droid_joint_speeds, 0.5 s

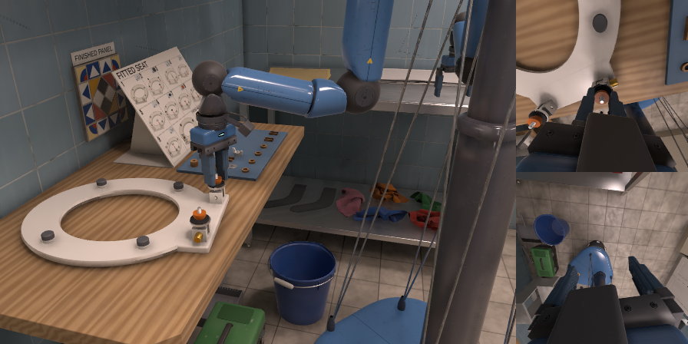R joints 50 -8 118 0 -110 -15, 270 -442 112, 0 0 -100, -57 -82 0, 94. L joints 63 -5 109 0 -104 -49, 227 505 79, 0 0 -100, 24 -97 0, 28. Torso joints 831. Base. Camera -577 928 509, 75 -50 -42, -56 -83 -2

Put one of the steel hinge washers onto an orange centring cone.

[0.00, 0.00, 0.00, 0.00, 0.00, 0.00, 0.00, -0.03, 0.02, 0.12, 0.00, -0.14, 0.01, 0.53, 0.000, 0.000, 0.000, 0.000]
